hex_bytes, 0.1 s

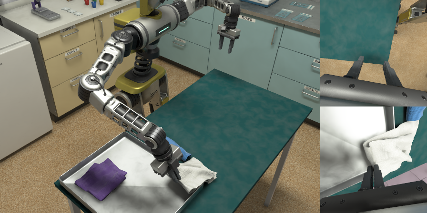R 68 927 756, 38 92 -7, 68 -23 69, 5. L 356 800 1529, -7 99 -8, -69 1 72, 51. Base. Camera 1003, 0 62 79, 100 -1 0

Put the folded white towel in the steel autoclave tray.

81F76E7DF8257F880BF7180080080080080080089B800800800
